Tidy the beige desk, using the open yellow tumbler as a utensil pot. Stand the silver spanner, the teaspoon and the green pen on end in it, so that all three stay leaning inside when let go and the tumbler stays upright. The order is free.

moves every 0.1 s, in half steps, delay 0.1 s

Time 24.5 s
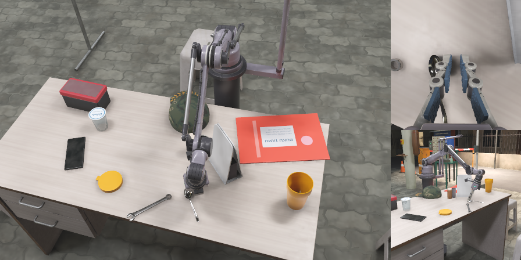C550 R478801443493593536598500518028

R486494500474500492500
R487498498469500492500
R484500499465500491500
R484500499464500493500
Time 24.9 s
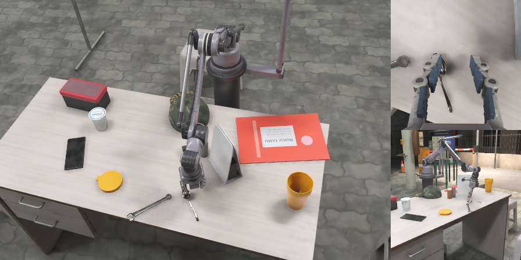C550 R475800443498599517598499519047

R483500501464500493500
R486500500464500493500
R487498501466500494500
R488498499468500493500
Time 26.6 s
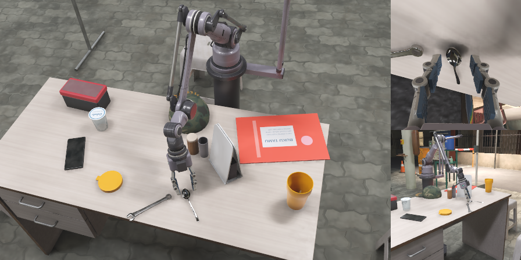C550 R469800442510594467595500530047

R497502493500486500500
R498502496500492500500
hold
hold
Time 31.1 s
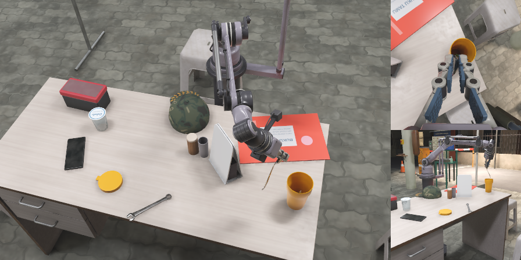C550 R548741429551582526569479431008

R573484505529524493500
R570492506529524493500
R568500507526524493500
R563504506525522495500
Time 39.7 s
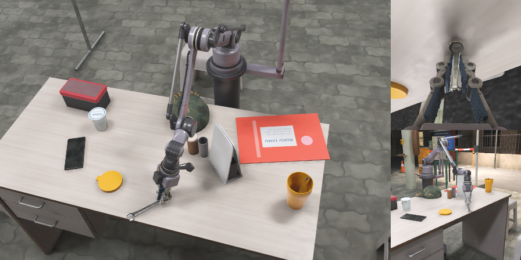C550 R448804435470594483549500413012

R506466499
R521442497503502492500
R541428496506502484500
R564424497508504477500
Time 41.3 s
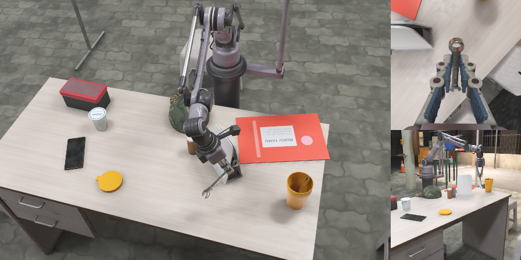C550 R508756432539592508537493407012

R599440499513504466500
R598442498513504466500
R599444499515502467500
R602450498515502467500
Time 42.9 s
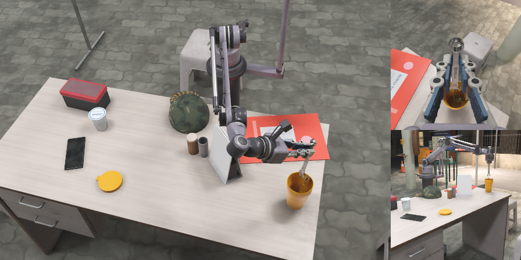C550 R563737428586545524529497404012

R494548498
R495550497
R495548497
R495546497
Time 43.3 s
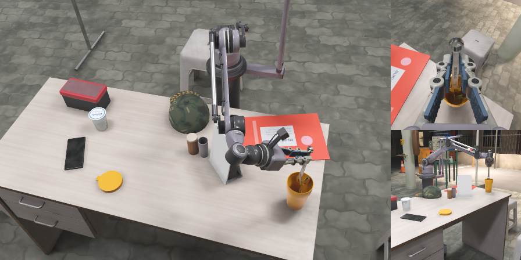C550 R562746428586545524528497404012

R495546497
R495544497
R495544497
R494544498
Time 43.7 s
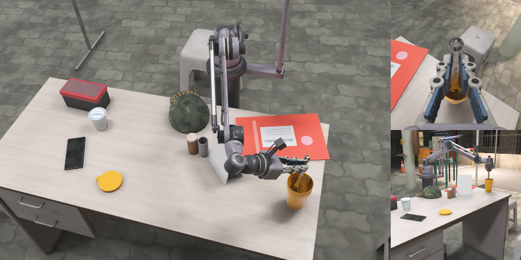C550 R561756427586545524528497404012

R494544498
R495544497
R497540498
R497538498
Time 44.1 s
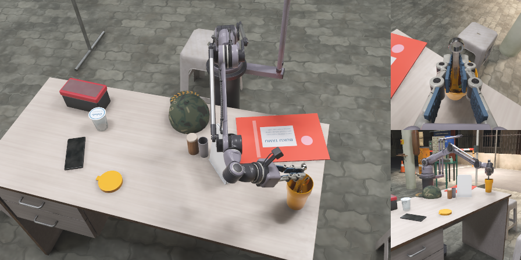C550 R560766427586545524528497404012

R497528498
R498520499
R500510500
hold
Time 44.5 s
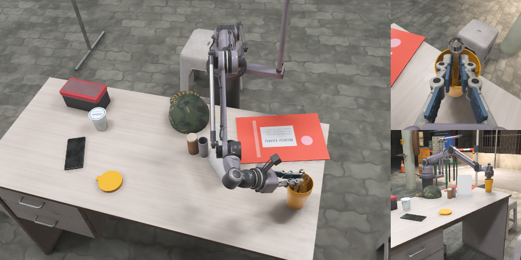C550 R560772427586545524528497404012

hold
R500500500500500500513
hold
hold
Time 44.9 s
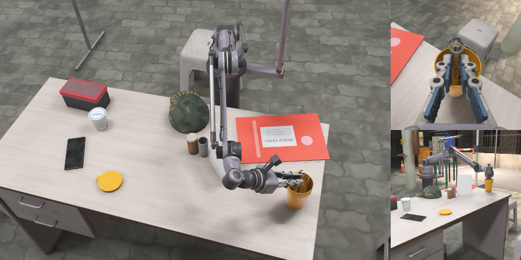C550 R560772427586545524528497404024

hold
R498498499
R491488496
R482476495
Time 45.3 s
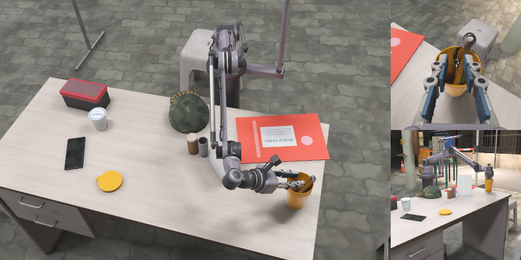C550 R559771426586545524528497404025

R471462493
R466450489500500500515
R460434488
R462424489500500500529
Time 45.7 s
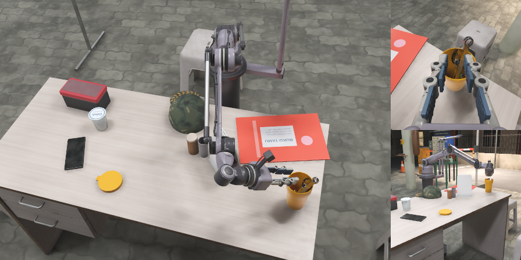C550 R552760424586545524529497404040

R463424490
R471430490501500498517
R478440493
R484454494
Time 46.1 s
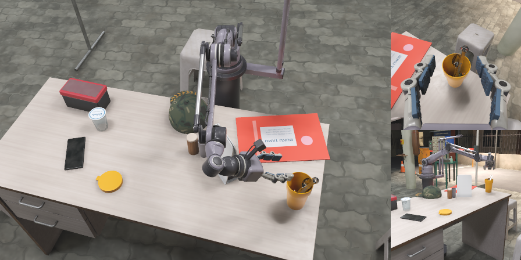C550 R545745422586545524529498404070

R494476498
hold
R500500500
hold
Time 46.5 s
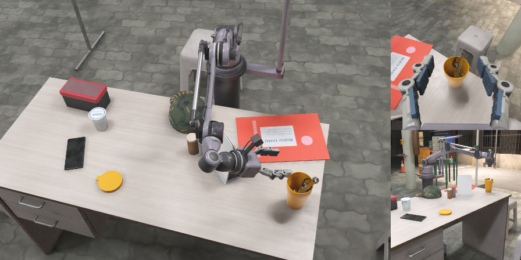C550 R544742422586545524529497404070

hold
hold
hold
hold
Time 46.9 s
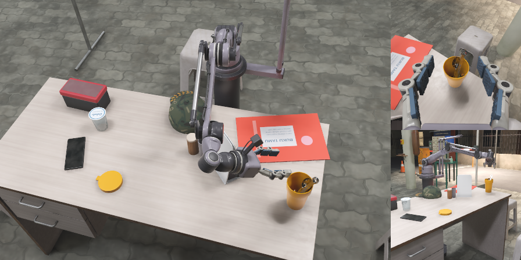C550 R544742422586545524529497404070

hold
hold
hold
hold
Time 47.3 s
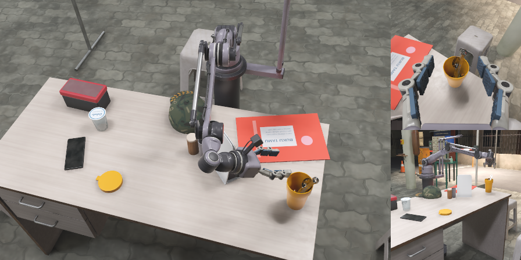C550 R544742422586545524529497404070

done
